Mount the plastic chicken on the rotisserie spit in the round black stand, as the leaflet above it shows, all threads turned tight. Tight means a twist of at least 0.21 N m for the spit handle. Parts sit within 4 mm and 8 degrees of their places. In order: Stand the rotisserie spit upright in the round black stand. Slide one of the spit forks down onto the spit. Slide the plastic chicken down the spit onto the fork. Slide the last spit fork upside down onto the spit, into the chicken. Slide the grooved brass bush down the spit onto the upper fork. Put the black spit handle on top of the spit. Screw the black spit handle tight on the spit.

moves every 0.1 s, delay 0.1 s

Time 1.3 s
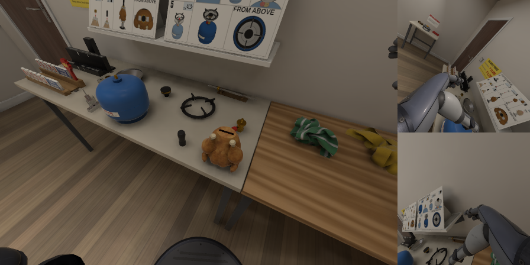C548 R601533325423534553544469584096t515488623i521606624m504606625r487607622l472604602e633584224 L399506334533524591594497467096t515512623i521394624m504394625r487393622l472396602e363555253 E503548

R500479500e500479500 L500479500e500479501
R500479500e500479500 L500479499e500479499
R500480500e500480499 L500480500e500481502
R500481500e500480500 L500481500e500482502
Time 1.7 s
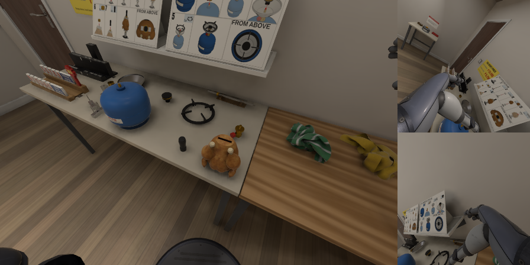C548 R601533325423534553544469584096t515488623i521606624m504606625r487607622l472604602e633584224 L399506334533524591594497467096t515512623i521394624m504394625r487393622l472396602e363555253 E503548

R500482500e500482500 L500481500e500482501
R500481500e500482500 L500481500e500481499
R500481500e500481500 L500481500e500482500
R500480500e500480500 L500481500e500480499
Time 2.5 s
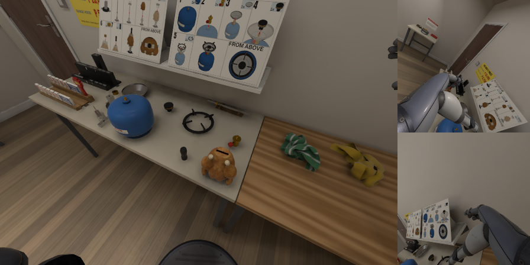C548 R601533325423534553544469584096t515488623i521606624m504606625r487607622l472604602e633584224 L399507334533524591594497467096t515512623i521394624m504394625r487393622l472396602e363556253 E503548

R500478500e500478500 L500478500e500478500
R500478499e500479500 L500478499e500479500
R500479499e500479500 L500479500e500479500
R500481500e500481499 L500481500e500482502
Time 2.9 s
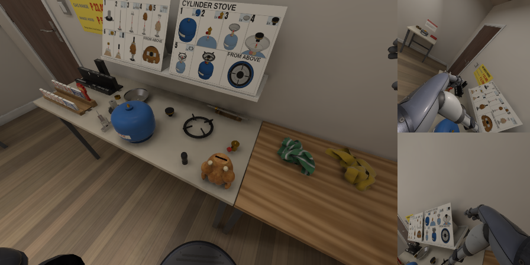C548 R601533325423534553544469584096t515488623i521606624m504606625r487607622l472604602e633584224 L399506334533524591594497467096t515512623i521394624m504394625r487393622l472396602e363555253 E503548

R500485501e499484499 L500485500e501488506
R500490500e498488499 L500490500e502495508
R500495500 L500495501e501499505
L500498500
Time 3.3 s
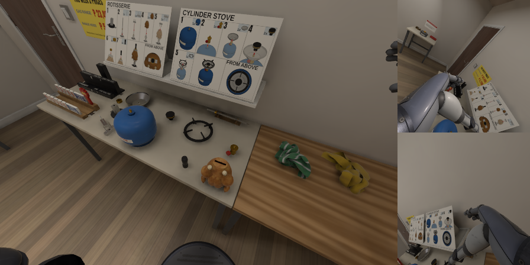C548 R601535325423534553544469584096t515488623i521606624m504606625r487607622l472604602e632585223 L399508334533524591594497467096t515512623i521394624m504394625r487393622l472396602e364559256 E503548

hold
hold
hold
hold
L500500501
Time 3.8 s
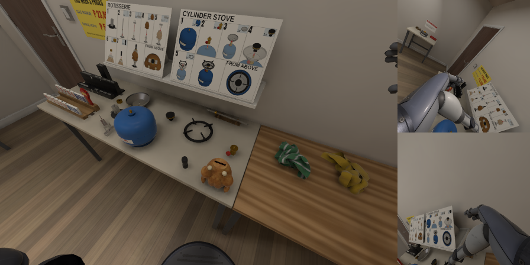C548 R601535325423534553544469584096t515488623i521606624m504606625r487607622l472604602e632585223 L399508334533524591594497467096t515512623i521394624m504394625r487393622l472396602e363559256 E503548

L501503504
L502507510499501500500
L503512517497502500500e500504504
L504518524497502501500e502505507
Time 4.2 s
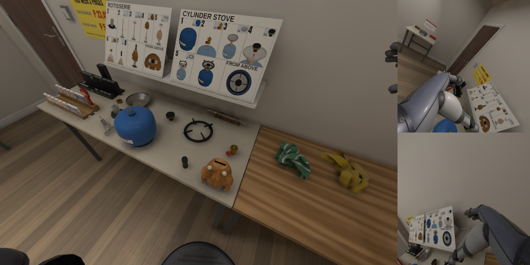C548 R601535325423534553544469584096t515488623i521606624m504606625r487607622l472604602e632585223 L400511338534526590594496465096t515512623i521394624m504394625r487393622l472396602e364559257 E503548

L506524529496503501500e503506509
L509530533495504501500
L512535535495504502500
L514540536495505503500e504507510
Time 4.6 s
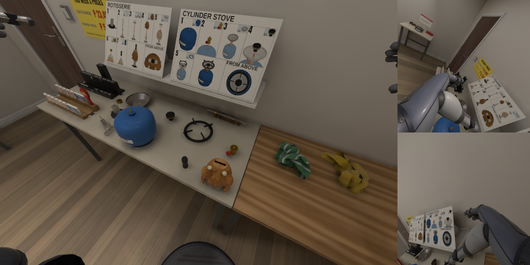C548 R601535325423534553544469584096t515488623i521606624m504606625r487607622l472604602e632585223 L404524351538533586592496461096t515512623i521394624m504394625r487393622l472396602e365563261 E503548

L517545536494506503500e504508510
L520550534493506504500e505510513
L522552531494507504500e506509513
L524553527494508504500e505508510
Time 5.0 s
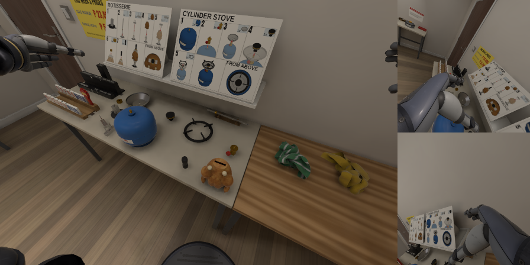C548 R601535325423534553544469584096t515488623i521606624m504606625r487607622l472604602e633585223 L413545366544543579588497453096t515512623i521394624m504394625r487393622l472396602e367566266 E503548

L525552523494508505500e505505511
L524550518495507505500e505506510
L522547513495507505500e504507508
L520542509495507504500e504505507
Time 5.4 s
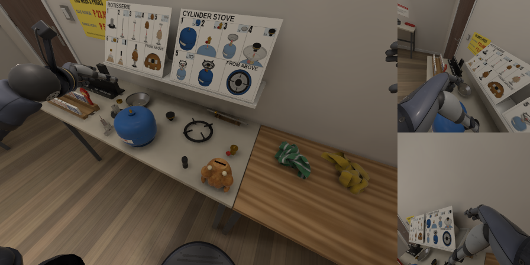C548 R601535325423534553544469584096t515488623i521606624m504606625r487607622l472604602e632585223 L423568374549552570582499443096t515512623i521394624m504394625r487393622l472396602e369569270 E503548

L517534505496506503500e503503506
L513525503498505503500e502502504
L509517502498503502500e502502504
L504508501e501502502
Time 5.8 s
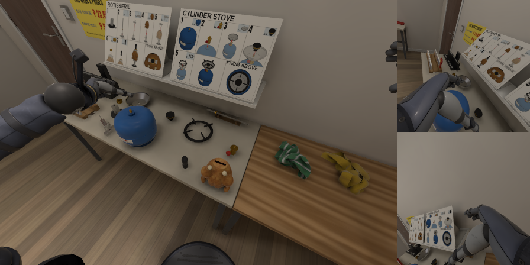C548 R601534325423534553544469584096t515488623i521606624m504606625r487607622l472604602e632585223 L430580375551557564578500437096t515512623i521394624m504394625r487393622l472396602e370570272 E503548

hold
hold
hold
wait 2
B500500502
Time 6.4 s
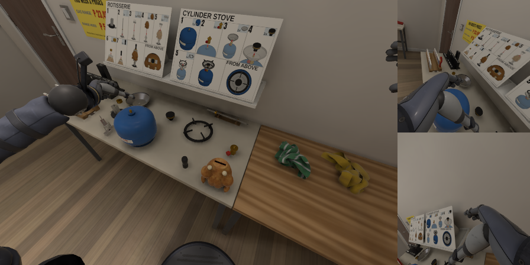C548 R601534325423534553544469584096t515488623i521606624m504606625r487607622l472604602e632585223 L430580375552557564578500437096t515512623i521394624m504394625r487393622l472396602e370571272 E503548

B500500507
B500500514
B500500520
B500500525
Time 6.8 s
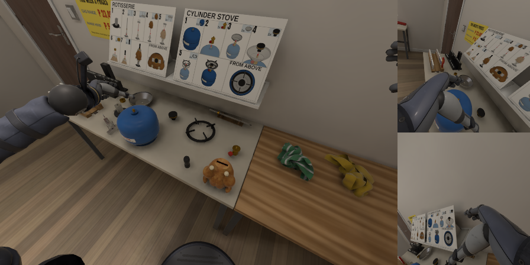C548 R601534325423534553544469584096t515488623i521606624m504606625r487607622l472604602e632585223 L430580375551558564578500437096t515512623i521394624m504394625r487393622l472396602e370571272 E503548

R498500501 L499500499 B500500530
B500500535
B500500541
L499500500 B500500546
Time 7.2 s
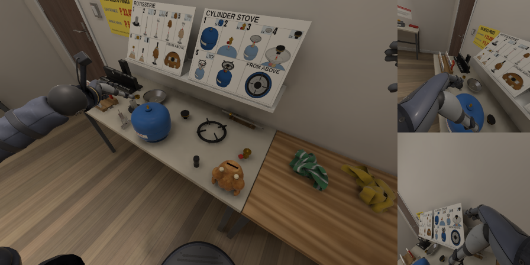C548 R601534325423534553544469584096t515488623i521606624m504606625r487607622l472604602e632585223 L430580375551558564578500437096t515512623i521394624m504394625r487393622l472396602e370571272 E503548

B500500550
B500500554
B500500559
B500500563
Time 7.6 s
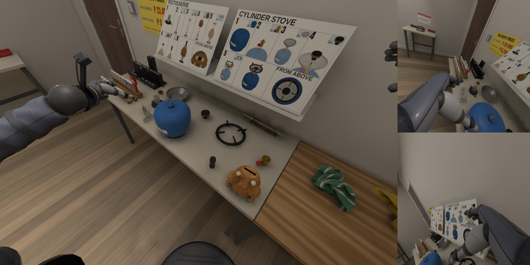C548 R601534325423534553544469584096t515488623i521606624m504606625r487607622l472604602e632585223 L429580375551558564578500437096t515512623i521394624m504394625r487393622l472396602e370570272 E503548

L499500499 B500500567
R499499500 B500500570
B500500574
B500500576
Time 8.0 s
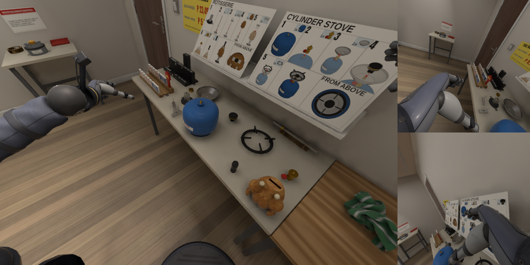C548 R601534325423534553544469584096t515488623i521606624m504606625r487607622l472604602e633584223 L429580375551558564578500437096t515512623i521394624m504394625r487393622l472396602e370570271 E503548

B500500579
R500500500 B500500581
B500500583
B500500585
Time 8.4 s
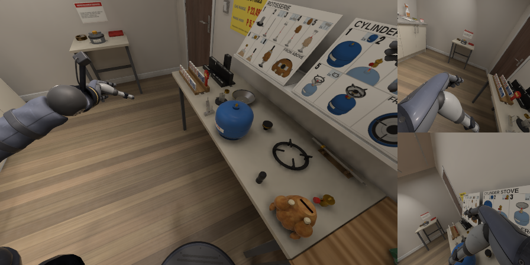C548 R601534325423534553544469584096t515488623i521606624m504606625r487607622l472604602e633584223 L429580375551558564578500437096t515512623i521394624m504394625r487393622l472396602e370570271 E503548

B500500586
B500500587
B500500587
B500500587
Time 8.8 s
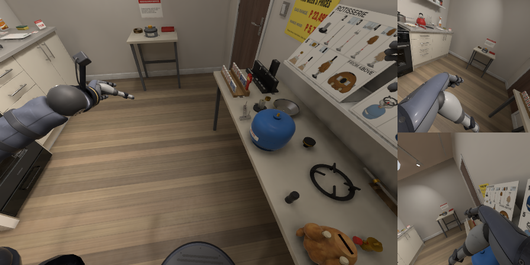C548 R601534325423534553544469584096t515488623i521606624m504606625r487607622l472604602e633584223 L429580375552558564578500437096t515512623i521394624m504394625r487393622l472396602e370570271 E503548

B500500586
B500500585
B500500584
B500500583
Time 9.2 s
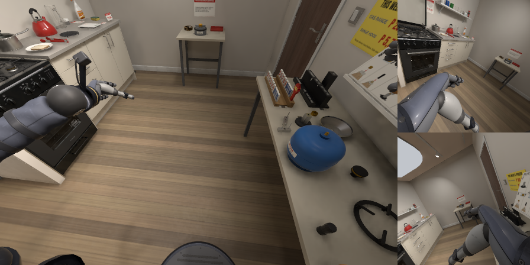C548 R601534325423534553544469584096t515488623i521606624m504606625r487607622l472604602e633584223 L429580375552558564578500437096t515512623i521394624m504394625r487393622l472396602e370570271 E503548

B500500581
B500500579
B500500576
B500500573
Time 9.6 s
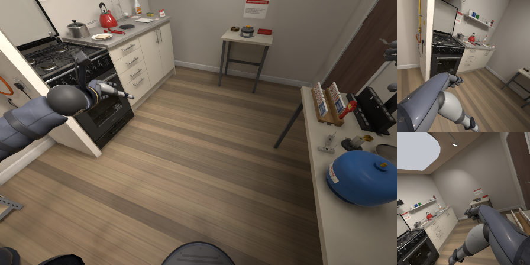C548 R601534325423534553544469584096t515488623i521606624m504606625r487607622l472604602e633584223 L429580375552557564578500437096t515512623i521394624m504394625r487393622l472396602e370570271 E503548

B500500569
B500500566
B500500562
B500500558
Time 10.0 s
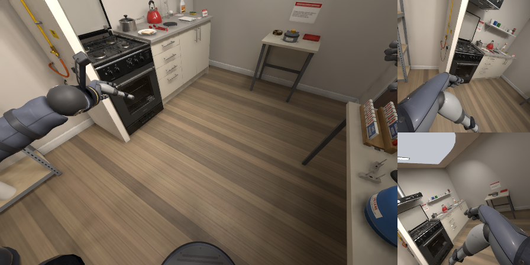C548 R601534325423534553544469584096t515488623i521606624m504606625r487607622l472604602e633584223 L429580375552557564578500437096t515512623i521394624m504394625r487393622l472396602e370570271 E503548

B500500553
L501500500 B500500548
R501500499 B500500543
B500500539
